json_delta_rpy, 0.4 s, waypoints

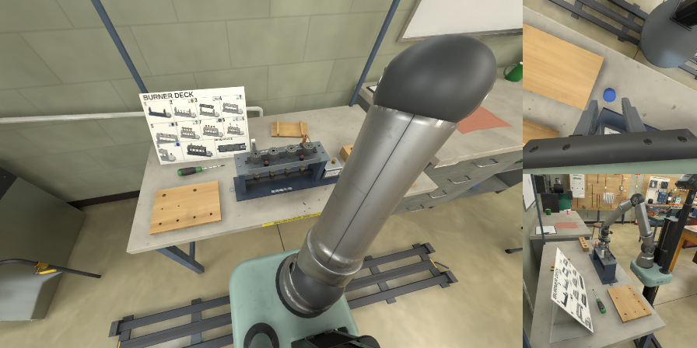R 327 -300 61, 1 0 -100, -50 86 0, 36. Base. Camera 5 135 635, 59 -12 -80, -20 -98 0

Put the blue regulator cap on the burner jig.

{"arm": {"position": {"x": 0.3, "y": -0.8, "z": -45.3}, "rotation": {"roll": 0.1, "pitch": 0.5, "yaw": 0.0}}}
